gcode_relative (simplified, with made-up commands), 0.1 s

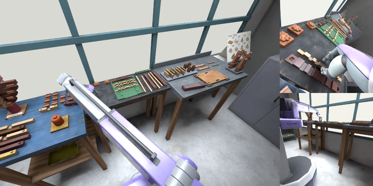R 773 218 852, 0 1 -100, 2 -100 -1, 17, tips 15 31 122, 23 64 123, 6 64 123, -9 32 78, -18 32 70. Base. Camera 32 138 1487, 67 -30 -68, -41 -91 0

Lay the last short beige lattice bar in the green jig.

G91 G1 X0.3 Y-0.3 Z-3.3
